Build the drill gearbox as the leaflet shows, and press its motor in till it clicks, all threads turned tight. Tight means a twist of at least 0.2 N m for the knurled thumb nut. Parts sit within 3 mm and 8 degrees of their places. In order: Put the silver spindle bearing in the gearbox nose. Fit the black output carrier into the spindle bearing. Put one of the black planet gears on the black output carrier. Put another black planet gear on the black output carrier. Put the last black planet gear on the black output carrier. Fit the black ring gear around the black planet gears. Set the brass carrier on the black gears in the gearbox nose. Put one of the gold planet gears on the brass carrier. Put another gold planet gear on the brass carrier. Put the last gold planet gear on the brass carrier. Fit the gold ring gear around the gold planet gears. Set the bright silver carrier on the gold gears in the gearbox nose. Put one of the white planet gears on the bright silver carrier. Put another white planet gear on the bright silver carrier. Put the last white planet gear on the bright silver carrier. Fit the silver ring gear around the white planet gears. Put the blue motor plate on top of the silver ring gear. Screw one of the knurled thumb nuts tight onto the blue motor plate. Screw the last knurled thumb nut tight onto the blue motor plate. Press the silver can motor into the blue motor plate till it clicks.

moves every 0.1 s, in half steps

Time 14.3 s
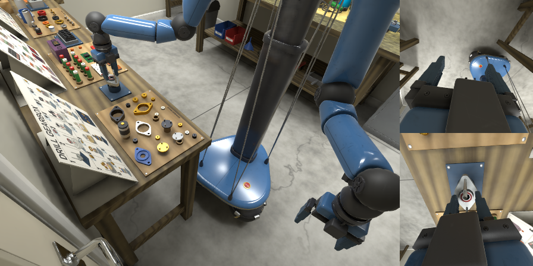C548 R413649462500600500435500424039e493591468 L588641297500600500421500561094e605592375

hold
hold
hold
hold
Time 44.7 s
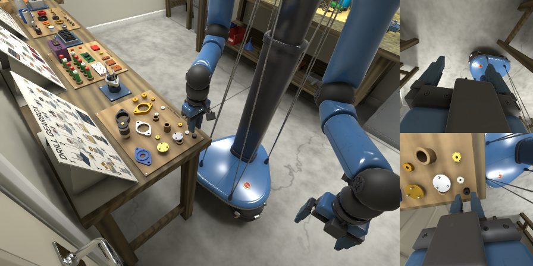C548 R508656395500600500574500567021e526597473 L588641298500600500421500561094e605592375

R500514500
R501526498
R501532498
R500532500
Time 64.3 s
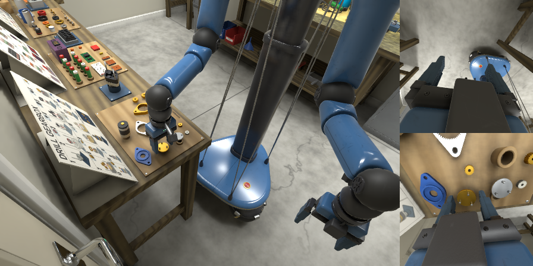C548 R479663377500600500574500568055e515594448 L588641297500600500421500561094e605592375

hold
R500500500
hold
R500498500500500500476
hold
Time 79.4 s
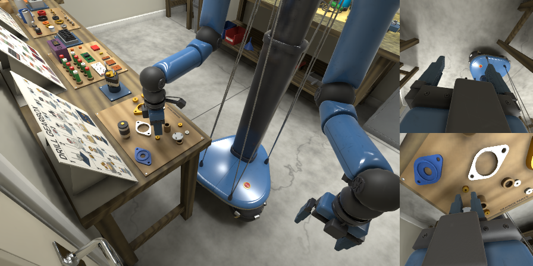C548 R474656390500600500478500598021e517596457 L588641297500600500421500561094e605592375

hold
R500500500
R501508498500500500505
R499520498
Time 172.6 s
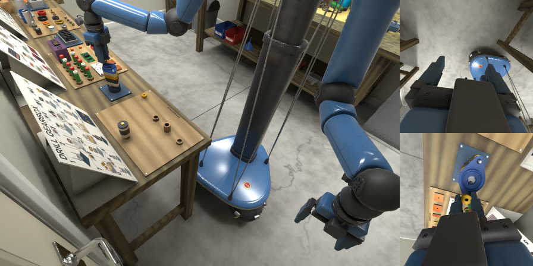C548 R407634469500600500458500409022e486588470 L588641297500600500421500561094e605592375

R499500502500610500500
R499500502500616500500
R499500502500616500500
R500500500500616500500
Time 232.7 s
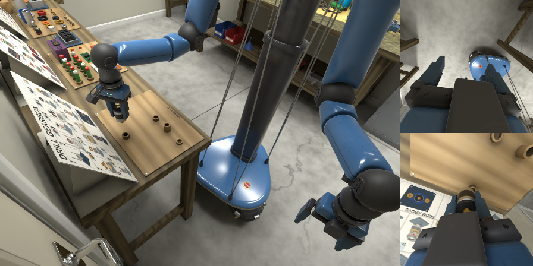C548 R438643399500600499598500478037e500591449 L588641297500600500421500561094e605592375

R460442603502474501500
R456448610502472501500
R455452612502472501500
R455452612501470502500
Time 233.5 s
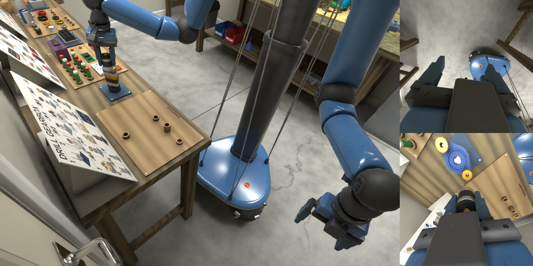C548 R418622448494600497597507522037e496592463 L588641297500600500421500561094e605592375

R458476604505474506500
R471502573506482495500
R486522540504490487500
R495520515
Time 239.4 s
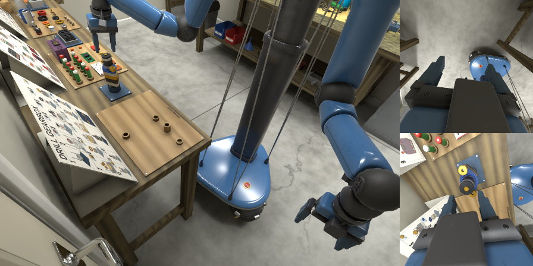C548 R416617458486599498583513554050e495592467 L588641297500600500421500561094e605592375

R545514462510418501500
R548518458511412499500
R548520458509412499500
R550520461509412499500
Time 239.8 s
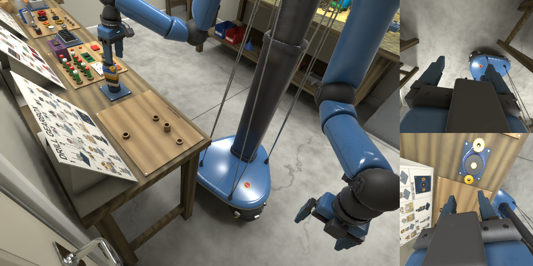C548 R427621449488599497530506595050e504595466 L588641297500600500421500561094e605592375

R550520461509412497500
R550520461509414497500
R547518462507418496500
R537514469505436497500
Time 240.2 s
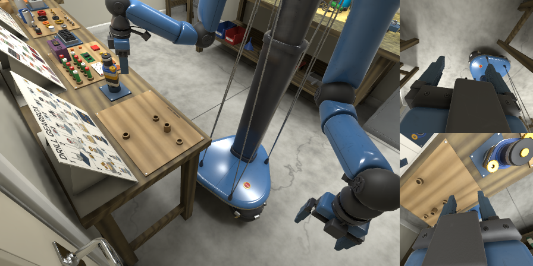C548 R436625441491600497474500596050e512596466 L588641297500600500421500561094e605592375

R525510480503456497500
R511504491501478498500
R503502497500494500500
hold
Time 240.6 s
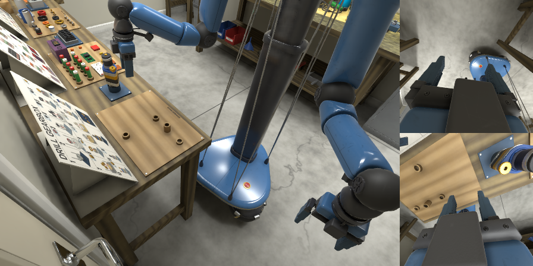C548 R440626438493600497454499589050e514596466 L588641297500600500421500561094e605592375

R499500502
hold
hold
hold
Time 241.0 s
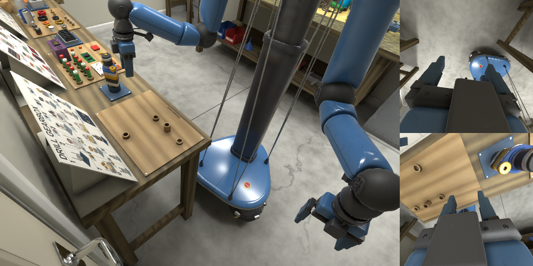C548 R440626439493600497454499589050e514596466 L588641297500600500421500561094e605592375

hold
hold
hold
hold
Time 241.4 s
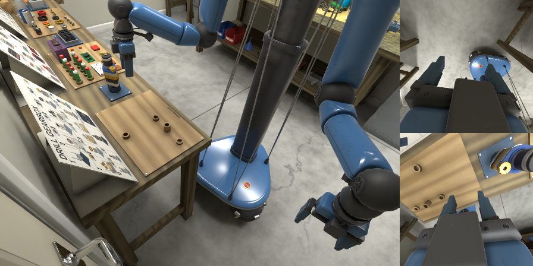C548 R440626439493600497454499589050e514596466 L588641297500600500421500561094e605592375

done
